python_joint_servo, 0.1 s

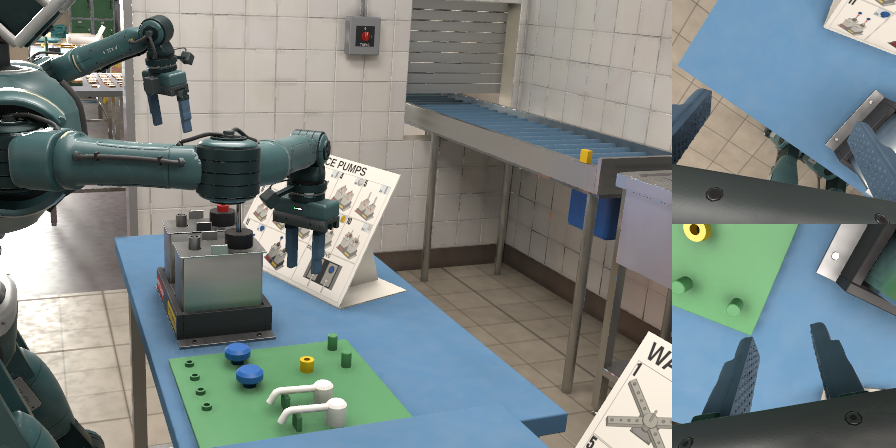R joints 91 31 -95 85 -89 86 17, 516 -138 155, 0 0 -100, -61 79 0, 42. L joints 115 84 -89 115 -84 107 -124, 367 413 317, 15 6 -99, 43 -90 1, 107. Torso joints 426. Base. Camera 97 -1418 623, 33 90 -28, 94 -34 4
right.servo_j([1.586, 0.538, -1.652, 1.492, -1.549, 1.499, 0.296])
right.gripper.move(0.042)
left.servo_j([2.015, 1.473, -1.555, 2.010, -1.469, 1.866, -2.162])
left.gripper.move(0.107)
torso.move(0.426)
base.move(0.000, 0.000, 0.000)

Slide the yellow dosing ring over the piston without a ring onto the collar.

right.servo_j([1.543, 0.644, -1.681, 1.531, -1.590, 1.441, 0.158])
left.servo_j([2.019, 1.470, -1.552, 2.007, -1.466, 1.872, -2.161])
torso.move(0.424)
